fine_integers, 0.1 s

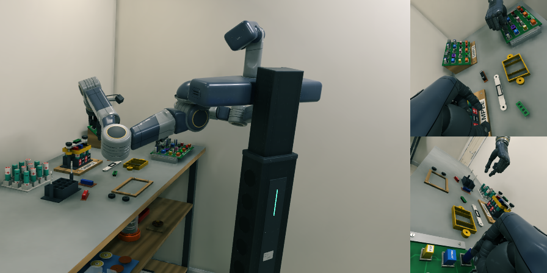R 544 81 63, -17 34 -92, -24 90 37, 0, tips 21 44 80, 17 47 124, 6 44 75, -10 40 66, -22 38 60. L 405 410 169, 0 0 -100, -82 58 0, 11, tips 15 -28 124, 15 -65 125, 6 -43 74, -10 -40 66, -21 -39 59. Base. Camera -1182 1041 650, 79 -56 -26, -56 -82 9
54386,8147,6278,4037,-29376,-5572,0,2085,4422,8021,1731,4718,12418,607,4351,7456,-993,3989,6637,-2180,3847,5997,40507,41045,16887,14406,-27875,-1,1071,1543,-2847,12402,1514,-6529,12543,588,-4308,7364,-967,-3993,6599,-2125,-3899,5923,0,0,0

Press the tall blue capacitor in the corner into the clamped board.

54400,7847,4316,3999,-29429,-5245,0,2085,4457,8029,1731,4818,12419,572,4325,7408,-1044,4028,6638,-2174,3848,5987,40680,41080,16801,14388,-27843,-16,1007,1553,-2851,12402,1564,-6482,12535,572,-4333,7384,-970,-3988,6600,-2130,-3887,5889,-2,3,2
